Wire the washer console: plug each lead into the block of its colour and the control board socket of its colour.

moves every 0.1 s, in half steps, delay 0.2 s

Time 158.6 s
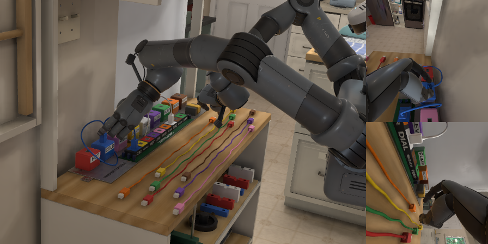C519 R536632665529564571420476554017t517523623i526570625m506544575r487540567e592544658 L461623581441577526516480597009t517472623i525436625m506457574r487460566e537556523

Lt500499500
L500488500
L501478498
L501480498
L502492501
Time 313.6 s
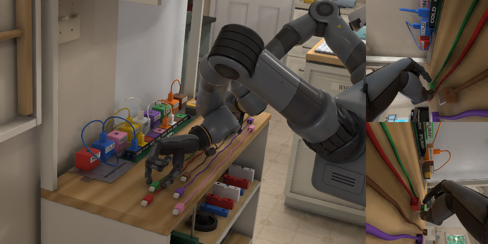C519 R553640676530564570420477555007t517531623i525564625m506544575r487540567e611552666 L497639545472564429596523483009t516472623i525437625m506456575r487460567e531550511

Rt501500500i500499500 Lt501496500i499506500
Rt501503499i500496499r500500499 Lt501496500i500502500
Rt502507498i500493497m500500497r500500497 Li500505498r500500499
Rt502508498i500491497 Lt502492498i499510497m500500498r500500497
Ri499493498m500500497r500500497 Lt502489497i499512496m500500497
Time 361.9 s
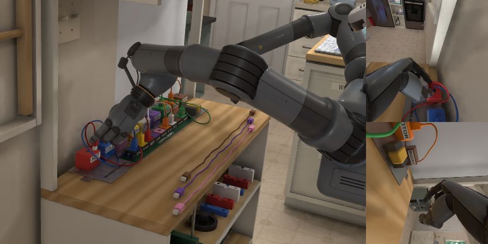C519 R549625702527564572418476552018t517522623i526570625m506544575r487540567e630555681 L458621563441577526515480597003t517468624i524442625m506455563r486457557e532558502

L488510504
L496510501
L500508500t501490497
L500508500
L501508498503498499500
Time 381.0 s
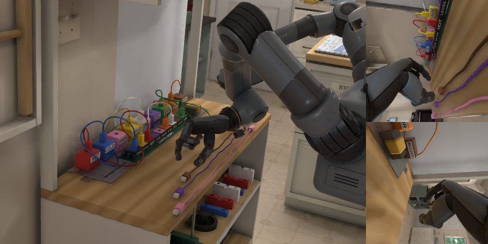C519 R552625704528564571419476554018t517522623i526570625m506544575r487540567e633553679 L516631565469564430595524480018t517477623i526430625m506456575r487460566e536542533

R490498492500498500500 L500500489
R495500496
hold
hold
R505502498
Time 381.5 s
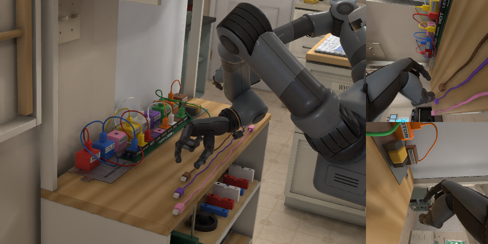C519 R549625703527564572418477552018t517522623i526570625m506544575r487540567e630553678 L516631562471564429595524482018t517477623i526430625m506456575r487460566e536542531

R527510488
R555518477
R580524466
R589528463
R577526468
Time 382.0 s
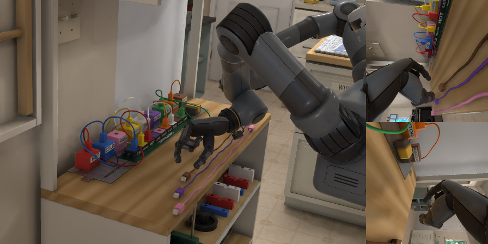C519 R557627699527564572418476552018t517522623i526570625m506544575r487540567e634553679 L515631562471564429596524482018t517477623i526430625m506456575r487460566e536543531

R555520475
R528510486
hold
R502500501
hold
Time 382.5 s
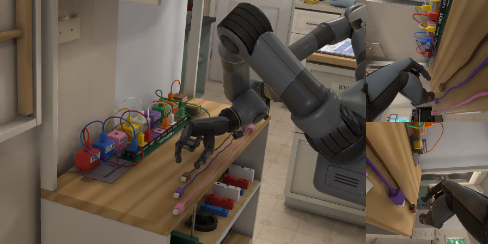C519 R572632693527564572418476552018t517522623i526570625m506544575r487540567e644555681 L516631562471564429595524482018t517477623i526430625m506456575r487460566e536542531

R500502500t500503500i500498500 L500502500t500497500i499503500
R500516500500504500500t500505500i500496500 L504516499500502500500t500494500i499505500
R497530501500506500500 L506532500500504500500i499505500
R497536501500506500500t500504500i500496500 L506536502500504500500t500496500i499506500
R499532502t500503500i500496500 L504532501t500497500i499506500
R500518500t500503500i500496500 L502520501t500497500i499506500
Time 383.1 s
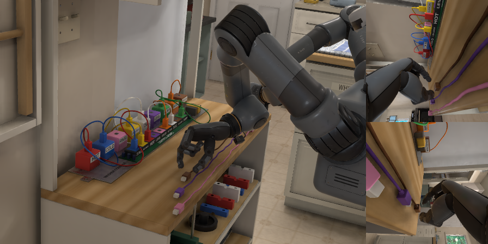C519 R572637693529564571419476554012t517527623i525566625m506544575r487540567e640556681 L516636562469564430595524480010t517472623i525435625m506456575r487460566e535544534

R501506498t500503500i500496500 L501508498t500496500i499506500
Rt501504500i500496500 L501502498t501496500i500506499
R500502500t501504500i500495500 Lt501498500i500504499
Rt501504500i500495500 L498502499t501494498i499509497m500500499r500500499
Rt501501499i500498499 Lt502490497i499512496m500500497r500500497
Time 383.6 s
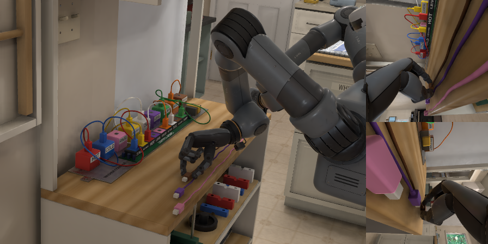C519 R572640693530564571420476555004t516531623i525560625m506544575r487540567e636557682 L517639562469564430595524480004t516469624i525441626m506456575r487460566e534546537

Rt502505499i500495498m500500498r500500498
Rt502509497i499492496m500500497r500500497 Lm500500497r500500497
R499496502t502508498m500500497 L500496500t503488497i499513495m500500497r500500497
R495468502497500501500t502512497i499489496m500500497r500500497 L497470503502500501500t503482494i498519491m500500497r500500497
R489434502494502504500t502508498i500493498m500500497r500500497 L490436509508496503500t503479493i498522490m500500497r500500497
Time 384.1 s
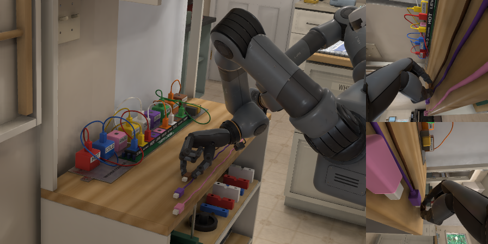C519 R572640693530564571420476555003t516532623i525559624m506544572r487540564e636557682 L517639562469564430595524480003t515469623i524442625m506456571r487460563e534546537

R472406507487508514500m500500497r500500497 L478408522520484509500t504479493m500500497r500500497
R453394513479514524500i499492497m500500497r500500497 L462396536531474513500m500500497
R438402519470516530500m500500497r500500497 L450404552539468516500m500500497r500499498
R431420522468516531500e505488493 L445422566545466518500
R433436527467518533500m500500497r500501498 L450438571545466518500m500499498r500499499
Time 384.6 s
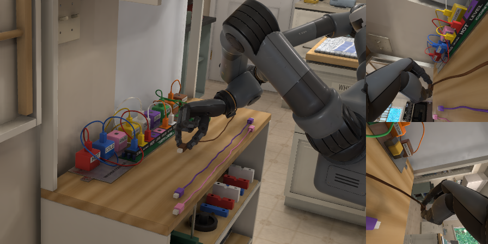C519 R562617695524579557429474565002t516533623i525559624m506544567r487540559e647554680 L509617570474576441594534502001t513468623i524444625m506456566r487459558e539540525

R438448525469518534500t502508498i499491497m500500497 L457450574544466520500
R445462525469516534500t502511497i499489496m500501498r500501499 L463462576544464520500r500499499e502502549
R451470525469516534500t502513496i499487495m500501499r500501499 L470470579546464520500e513494560
R459478526467516533500t503515495i499485494r500501499 L480478582546466520500e513498560
R464482524467518533500t504517494i499484493r500501499 L488482583546466520500e507510560
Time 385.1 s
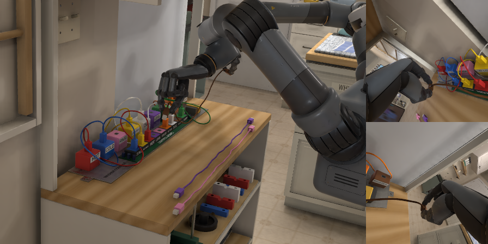C519 R547606700506595531447477582002t515533623i525559624m506545564r487542557e645553680 L499605589476591465581538544002t513468623i524444625m506455564r487458557e539540532

R471490522467518533500t504518494i498482492 L494490583547466518500e501518558
R474494520469516534500 L501496583547466518500
R482500521469516534500 L511502584546466520500
R487504519469518534500t505518494 L518508587544466520500
R494506517467518533500t506515495i499485494 L527514588544466520500
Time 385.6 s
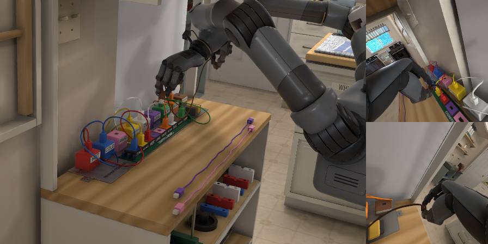C519 R537602705480598502466491594001t514534623i525558624m506545564r486543556e645556682 L497602613466594496555523580002t513468623i524444625m506455564r486458557e541543549

R499510515467516533500t505508498i499491497m500500499 L535520587547466518500
R504512512467516533500t504506499i499493498 L544530587547466518500
R507514509470516532500 L550540587545468518500
R509516505477514524500t503507498 L551556579533476516500
R510514501487508514500 L548568568520486509500
